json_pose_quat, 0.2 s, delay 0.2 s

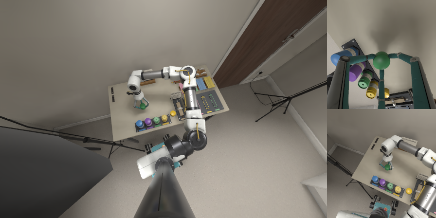R 473 -17 106, -14 3 -99, 40 -91 -9, 45, tips 0 -28 197, 24 15 199, -25 16 199. Camera 50 -29 1017, 32 -15 -93, -42 -91 0
{"arm": {"position": [0.473, -0.017, 0.106], "rotation": [0.031, -0.975, -0.209, 0.067], "gripper": 0.045, "thumb": [0.000, -0.028, 0.197], "index": [0.024, 0.015, 0.199], "middle": [-0.025, 0.016, 0.199]}}

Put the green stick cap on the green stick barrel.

{"arm": {"position": [0.362, -0.067, 0.140], "rotation": [0.054, -0.968, -0.207, 0.128], "gripper": 0.030, "thumb": [0.000, 0.007, 0.185], "index": [-0.022, -0.013, 0.176], "middle": [0.020, -0.012, 0.177]}}
